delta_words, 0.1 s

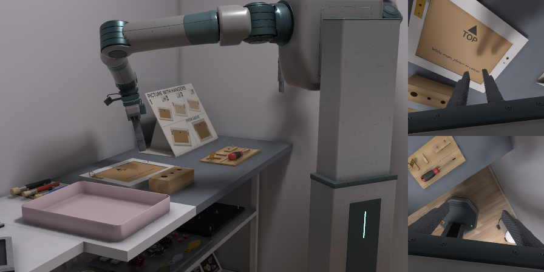R 379 284 2236, 0 100 0, 91 0 40, 128. L -231 475 1998, 21 98 2, -10 0 99, 31. Base. Camera 580, 0 21 98, 100 0 0

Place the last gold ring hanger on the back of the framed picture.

R right 0 tipaway 0 L right 66 away 44 tipaway 1 ccw 14 tipright 5 B500500500
